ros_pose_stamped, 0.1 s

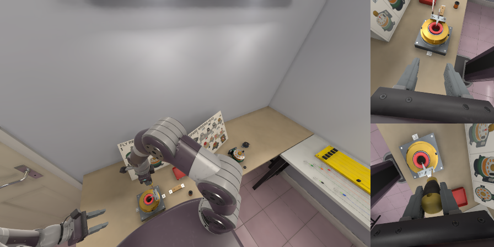R 351 18 263, 1 1 -100, 99 -16 1, 32. L 295 262 206, 13 -69 -72, -99 -13 -5, 50. Base. Camera 15 -35 941, 65 -33 -69, -45 -89 0
right_pose: {position: {x: 0.3511, y: 0.0182, z: 0.2634}, orientation: {x: 0.760, y: 0.650, z: 0.004, w: 0.000}}
right_gripper: {position: 0.0323}
left_pose: {position: {x: 0.2946, y: 0.2623, z: 0.2059}, orientation: {x: 0.690, y: -0.619, z: 0.297, w: 0.230}}
left_gripper: {position: 0.0502}
base: {forward: 0.0000, left: 0.0000, turn_left: 0.000}

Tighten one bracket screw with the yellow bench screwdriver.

right_pose: {position: {x: 0.3490, y: 0.0193, z: 0.2637}, orientation: {x: 0.568, y: 0.823, z: 0.004, w: -0.001}}
right_gripper: {position: 0.0003}
left_pose: {position: {x: 0.2947, y: 0.2623, z: 0.2057}, orientation: {x: 0.690, y: -0.619, z: 0.297, w: 0.230}}
